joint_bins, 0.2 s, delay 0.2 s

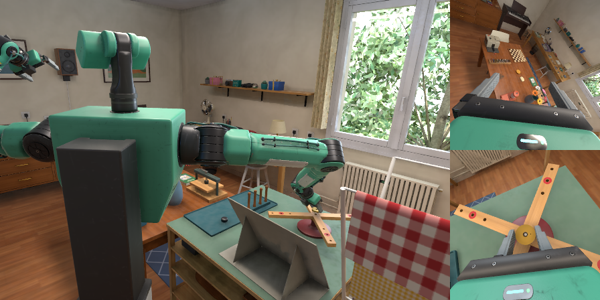R joints 68 77 -106 81 -141 45 100, 529 -751 125, 32 -54 -77, -86 -50 -1, 43. L joints 17 86 39 117 -96 84 52, 467 513 747, 90 0 -44, 19 -89 41, 110. Torso joints 800. Base. Camera -722 -315 786, 96 3 -29, 4 -100 3

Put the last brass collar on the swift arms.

124 125 128 124 126 125 132 77 128 128 128 128 128 128 128 255 128 128 128 128
